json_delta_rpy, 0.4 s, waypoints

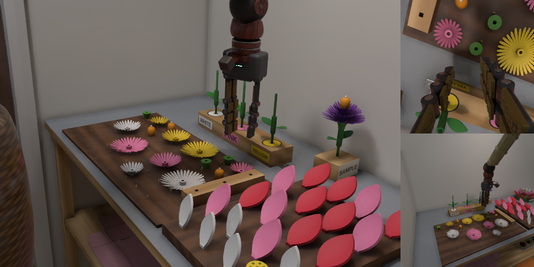R 668 -211 103, 0 0 -100, -7 100 0, 39. Camera -208 -734 489, 75 55 -37, 60 -80 3

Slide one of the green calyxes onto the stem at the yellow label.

{"arm": {"position": {"x": -23.2, "y": 16.1, "z": -38.5}, "rotation": {"roll": 0.0, "pitch": 0.1, "yaw": 10.0}}}
